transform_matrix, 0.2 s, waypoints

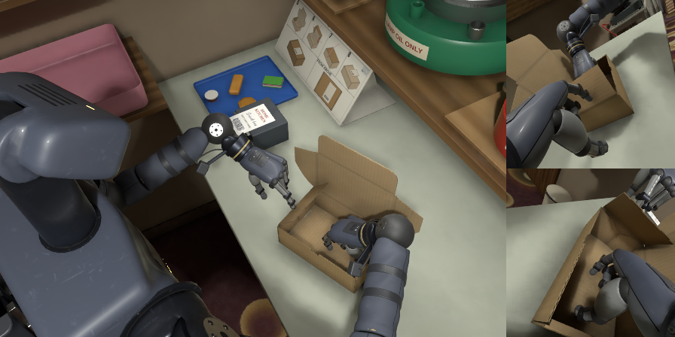R 491 -85 16, 1 0 -100, -11 99 0, 39, tips 15 9 124, 15 83 125, 6 44 73, -10 41 65, -21 39 59. L 460 98 89, 9 -30 -95, -27 91 -31, 49, tips 15 -3 124, 21 -93 125, 5 -40 64, -10 -38 59, -21 -38 54. Base. Camera 42 -448 1064, 35 52 -78, 76 -65 -10
right matrix: -0.994 -0.108 0.008 0.491 -0.108 0.994 0.004 -0.085 -0.009 0.003 -1.000 0.016; gripper: 0.039; thumb: 0.015 0.009 0.124; index: 0.015 0.083 0.125; middle: 0.006 0.044 0.073; ring: -0.010 0.041 0.065; little: -0.021 0.039 0.059
left matrix: -0.958 -0.274 0.090 0.460 -0.288 0.911 -0.296 0.098 -0.002 -0.309 -0.951 0.089; gripper: 0.049; thumb: 0.015 -0.003 0.124; index: 0.021 -0.093 0.125; middle: 0.005 -0.040 0.064; ring: -0.010 -0.038 0.059; little: -0.021 -0.038 0.054
base: 0.000 0.000 0.000

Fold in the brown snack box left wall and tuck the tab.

right matrix: -0.994 -0.105 0.000 0.490 -0.105 0.994 -0.004 -0.088 0.000 -0.004 -1.000 0.002; gripper: 0.046; thumb: 0.015 0.005 0.124; index: 0.015 0.088 0.125; ring: -0.010 0.041 0.064
left matrix: -0.965 -0.251 0.078 0.466 -0.263 0.923 -0.282 0.080 -0.001 -0.292 -0.956 0.083; index: 0.021 -0.094 0.125; middle: 0.005 -0.041 0.064; ring: -0.010 -0.038 0.060
